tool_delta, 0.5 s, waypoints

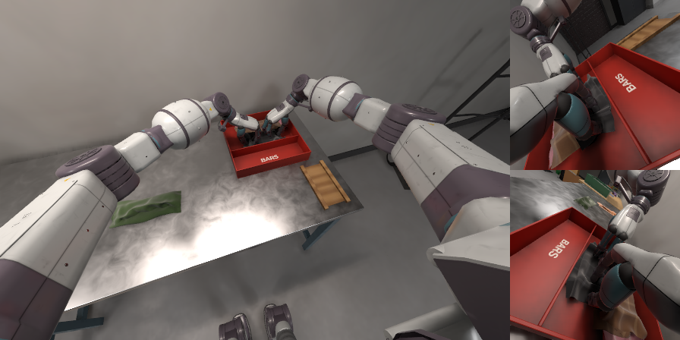R 99 645 689, -5 100 -3, -96 -5 -27, 26, tips 20 33 153, 30 79 155, 6 79 155. L -23 644 634, 6 100 1, -96 6 -27, 20, tips 21 -37 153, 30 -77 155, 6 -77 154. Base. Head -14 54. Camera 673, 0 81 58, 100 0 0

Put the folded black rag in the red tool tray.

R499492503501500500517t501488500i500508500m500508500 L499507503499500500517t501512500i500494500m500494500 B500500500 E501500
